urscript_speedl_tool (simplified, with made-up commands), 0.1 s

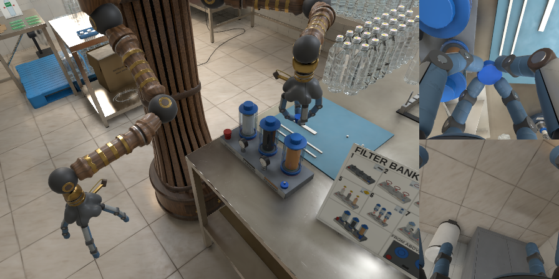R -505 931 532, 0 100 0, 27 0 -96, 195, tips 0 -110 179, 109 0 179, 0 109 179, -109 0 179. L 280 689 814, 8 99 8, 3 -8 100, 29, tips 0 25 177, 24 0 177, 0 -23 177, -24 0 177. Base. Camera 924, -6 69 72, 100 8 0

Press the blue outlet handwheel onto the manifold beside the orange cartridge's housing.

right: speedl(in_tool([0.000, 0.000, 0.000, 0.00, 0.00, 0.00]), a=5)
right: rq_move(0)
right: set_thumb([0.000, 0.000, 0.000])
right: set_index([0.000, 0.000, 0.000])
right: set_middle([0.000, 0.000, 0.000])
right: set_ring([0.000, 0.000, 0.000])
left: speedl(in_tool([0.092, -0.234, -0.135, -0.01, 0.03, -0.36]), a=5)
left: rq_move(237)
left: set_thumb([0.000, 0.000, 0.000])
left: set_index([0.000, 0.000, 0.000])
left: set_middle([0.000, 0.000, 0.000])
left: set_ring([0.000, 0.000, 0.000])
set_base([0.000, 0.000, 0.00])
